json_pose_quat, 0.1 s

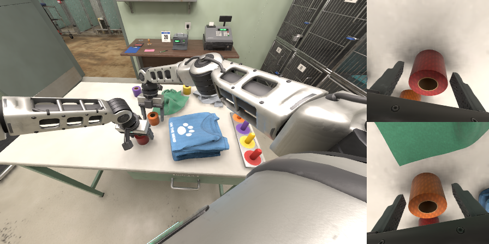R 555 -108 872, -20 15 -97, -58 -82 0, 80. L 475 -25 871, 20 -14 -97, 57 82 0, 80. Base. Head -29 49. Camera 109 -37 1325, 58 -32 -75, -48 -88 0
{"right": {"position": [0.555, -0.108, 0.872], "rotation": [0.039, -0.946, 0.299, 0.120], "gripper": 0.080}, "left": {"position": [0.475, -0.025, 0.871], "rotation": [0.118, 0.299, 0.946, -0.037], "gripper": 0.080}, "base": [0.000, 0.000, 0.000], "head": [-0.498, 0.850]}

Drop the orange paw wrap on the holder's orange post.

{"right": {"position": [0.555, -0.107, 0.870], "rotation": [0.039, -0.946, 0.299, 0.119]}, "left": {"position": [0.475, -0.025, 0.869]}, "head": [-0.496, 0.850]}
